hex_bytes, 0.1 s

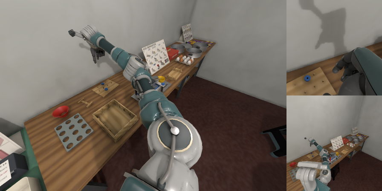R -343 314 682, -26 97 -1, -2 1 100, 28, tips 15 17 124, 15 76 125, 7 44 74, -10 40 66, -21 40 59. Base. Head -65 45. Camera 626, 0 71 70, 100 0 0

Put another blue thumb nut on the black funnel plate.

7E98038F7800800800B5D800800800800800800800800800800800800800800800800800800800800
